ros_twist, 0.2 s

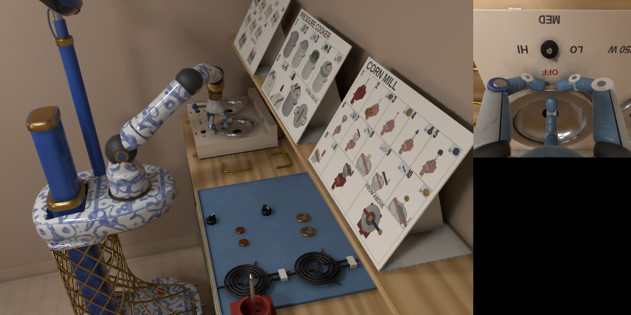R 433 337 78, -8 1 -100, 49 87 -3, 23, tips 0 -20 131, 15 8 131, -19 10 131. Base. Camera 264 -1502 1034, 11 85 -52, 98 -18 -8

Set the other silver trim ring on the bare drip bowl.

twist: {linear: {x: -0.001, y: 0.000, z: -0.014}, angular: {x: -0.01, y: 0.03, z: 0.00}}
gripper: {position: 0.008}
thumb: {thumb_x: 0.000, thumb_y: -0.006, thumb_z: 0.007}
index: {index_x: 0.022, index_y: -0.009, index_z: 0.011}
middle: {middle_x: -0.038, middle_y: 0.024, middle_z: 0.027}
cmd_vel: {linear: {x: 0.000, y: 0.000}, angular: {z: 0.00}}
